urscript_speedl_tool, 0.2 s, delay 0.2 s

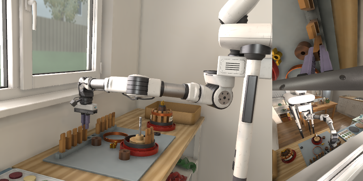R -244 386 1328, -1 100 0, -93 -1 37, 11. Base. Camera 494, 1 14 99, 100 -5 0

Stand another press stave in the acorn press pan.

speedl(in_tool([0.001, -0.005, -0.134, 0.00, 0.00, 0.04]), a=5)
rq_move(255)
set_base([0.000, 0.000, 0.00])
